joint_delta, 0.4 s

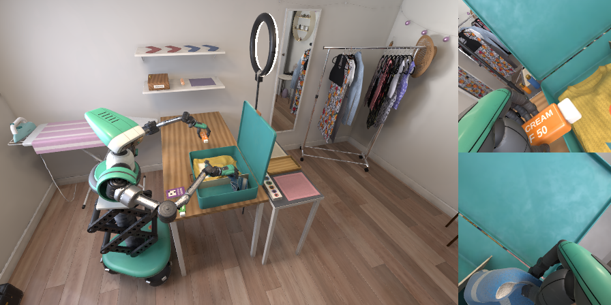R joints 80 37 -65 88 21 -49 55, 742 -129 948, 53 7 -84, 84 9 54, 6, tips 18 32 125, 22 53 126, 9 53 127, -12 47 120, -28 49 109. L joints 84 61 -51 100 60 -76 33, 622 301 1015, 15 0 -99, -99 0 -15, 39, tips 15 -17 124, 22 -71 125, 4 -71 125, -13 -72 122, -27 -88 110. Torso joints 179. Base. Camera 394 -1147 1895, 23 78 -58, 96 -27 2

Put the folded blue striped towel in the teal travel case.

R474523499560499449517494t502542478i496474487m496485492r500499499l500500500 L500500500500500499500486t501485497i500508498m500503499r501502500l500499500 B500500500
